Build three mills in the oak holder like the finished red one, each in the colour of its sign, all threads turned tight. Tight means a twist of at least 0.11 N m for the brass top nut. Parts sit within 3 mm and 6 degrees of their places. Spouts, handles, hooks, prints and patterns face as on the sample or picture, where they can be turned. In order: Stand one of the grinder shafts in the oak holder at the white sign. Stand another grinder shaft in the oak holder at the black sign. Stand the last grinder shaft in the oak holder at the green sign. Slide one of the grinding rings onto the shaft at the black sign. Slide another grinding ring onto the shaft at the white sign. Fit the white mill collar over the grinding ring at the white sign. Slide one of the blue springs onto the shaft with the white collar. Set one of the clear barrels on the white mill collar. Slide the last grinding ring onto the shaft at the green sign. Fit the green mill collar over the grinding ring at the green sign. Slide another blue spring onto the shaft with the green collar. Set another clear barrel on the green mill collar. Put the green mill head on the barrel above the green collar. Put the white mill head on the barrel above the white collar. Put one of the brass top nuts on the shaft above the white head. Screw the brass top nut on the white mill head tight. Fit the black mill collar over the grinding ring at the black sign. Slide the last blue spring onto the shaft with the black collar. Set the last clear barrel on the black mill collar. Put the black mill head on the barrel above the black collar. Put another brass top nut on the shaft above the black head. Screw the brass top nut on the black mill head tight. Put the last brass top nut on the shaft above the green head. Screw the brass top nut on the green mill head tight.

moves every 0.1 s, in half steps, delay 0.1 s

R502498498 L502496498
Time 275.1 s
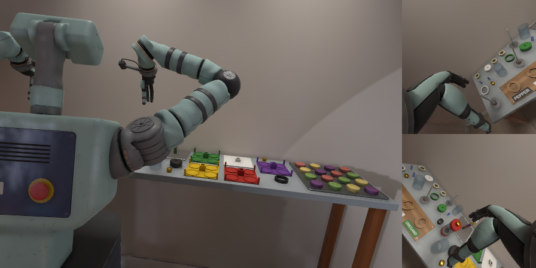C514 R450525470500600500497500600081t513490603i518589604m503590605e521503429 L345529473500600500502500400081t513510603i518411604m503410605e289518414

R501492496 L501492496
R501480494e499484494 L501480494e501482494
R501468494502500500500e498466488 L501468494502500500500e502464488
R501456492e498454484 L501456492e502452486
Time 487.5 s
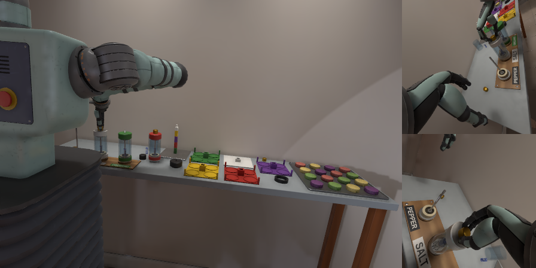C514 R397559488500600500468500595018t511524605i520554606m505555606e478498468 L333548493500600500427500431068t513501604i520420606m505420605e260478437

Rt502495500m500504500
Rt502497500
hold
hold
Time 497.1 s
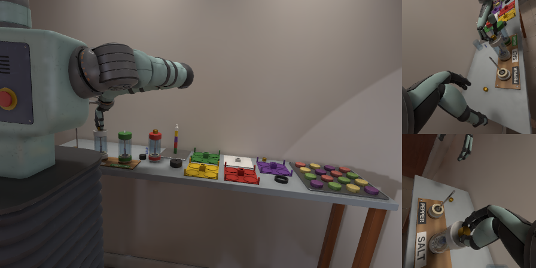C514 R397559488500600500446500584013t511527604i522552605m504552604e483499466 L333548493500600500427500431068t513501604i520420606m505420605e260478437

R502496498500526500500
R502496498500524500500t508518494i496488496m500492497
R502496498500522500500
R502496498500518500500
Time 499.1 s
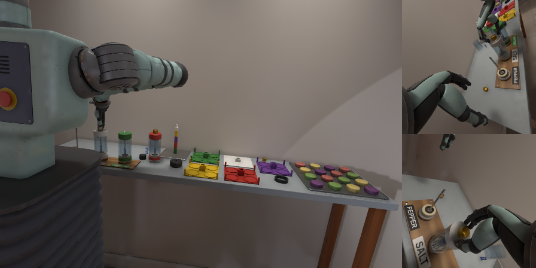C514 R397559488500600500469500595034t513516604i520563605m505562605e478498468 L333548493500600500427500431068t513501604i520420606m505420605e260478437

R502496498
hold
R501496496
hold
R502496498
hold
R502494498
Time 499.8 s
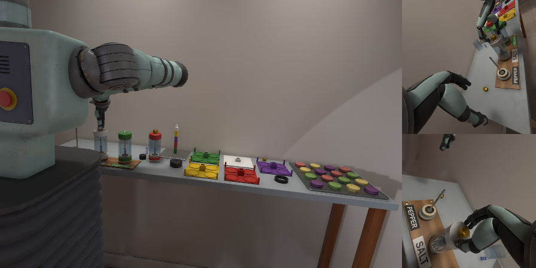C514 R397558488500600500469500595034t513516604i520563605m505562605e478498468 L333548493500600500427500431068t513501604i520420606m505420605e260478437

R502484498
R504474497
R520472499500498500500
R539474503500494500500e542478478
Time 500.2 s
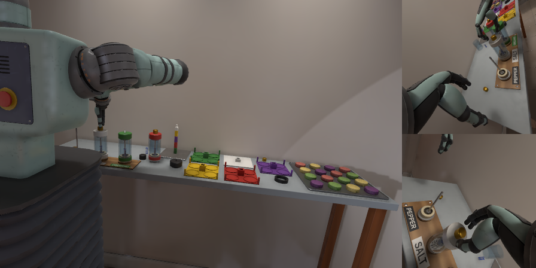C514 R398555488500600500469500595034t513516604i520563605m505562605e478496468 L333548493500600500427500431068t513501604i520420606m505420605e260478437

R566478499500492500500e571480458
R590480494500490500500e591484438
R599482489500488500500e595482423
R603486484500488500500e589482412
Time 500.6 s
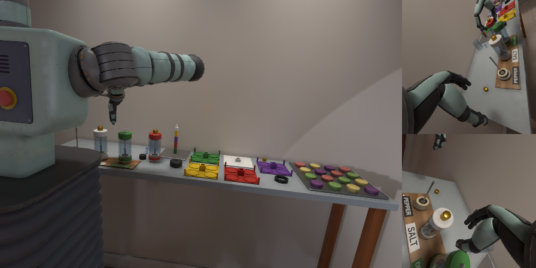C514 R413551488500600500462500593034t513516604i520563605m505562605e493491459 L333548493500600500427500431068t513501604i520420606m505420605e260478437

R603488482500488500500e582480401
R600490481500488500500
R600492479500488498500
R600496477498488498500
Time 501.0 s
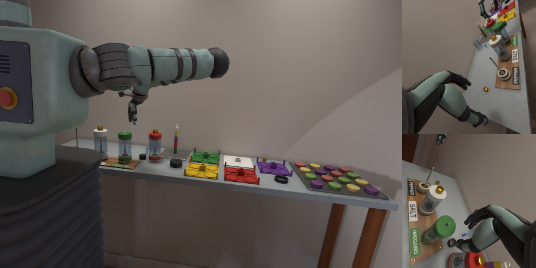C514 R439549484500600500453499588034t513516604i520563605m505562605e514486431 L333548493500600500427500431068t513501604i520420606m505420605e260478437

R596494477498488500500
R590494478500488500500
R568496483500490498500
R545498490500494498500
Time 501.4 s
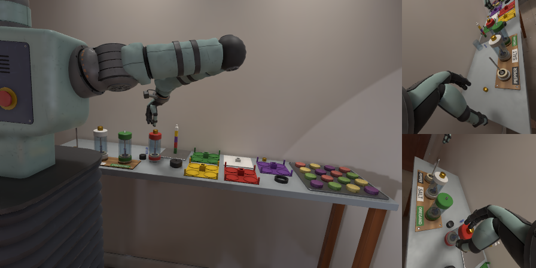C514 R457548480500600500446500584034t513516604i520563605m505562605e519480411 L333548493500600500427500431068t513501604i520420606m505420605e260478437

R522498495
R506498497
hold
hold
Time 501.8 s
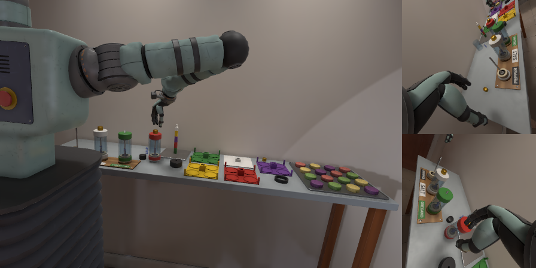C514 R460548479500600500445500583034t513516604i520563605m505562605e520480408 L333548493500600500427500431068t513501604i520420606m505420605e260478437

hold
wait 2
R498498498
hold
hold
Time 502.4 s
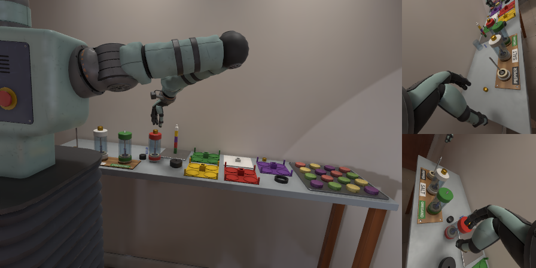C514 R460548479500600500445500583034t513516604i520563605m505562605e519480409 L333548493500600500427500431068t513501604i520420606m505420605e260478437

hold
B500498500
B500491500
B500480500
B500470500
